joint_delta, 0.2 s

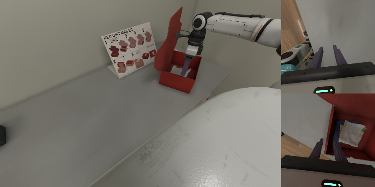R joints 107 82 -114 83 94 -83 -28, 410 -562 161, 0 0 -100, 48 -88 0, 39. L joints 110 88 -116 130 94 -78 -46, 319 321 163, 1 -18 -98, 100 6 0, 40. Torso joints 399. Base. Head -36 50. Camera 132 -45 584, 52 -38 -76, -59 -81 0

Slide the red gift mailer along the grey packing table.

R479498494501501527508490 B500500500
